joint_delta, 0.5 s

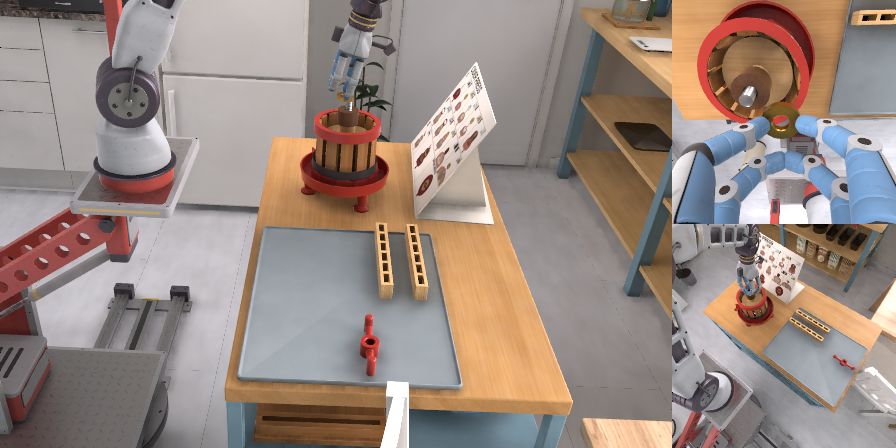R joints -16 20 102 5 71 104, 671 148 295, -25 1 -97, 1 -100 -1, 23, tips 18 -20 145, 18 19 145, -18 5 141, -18 -4 140. Torso joints 503. Base. Camera 645 -1350 859, 2 85 -53, 100 1 5

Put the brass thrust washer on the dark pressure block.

R464529477511483529485t500528485i500461476m500474482r500526482 B500500500
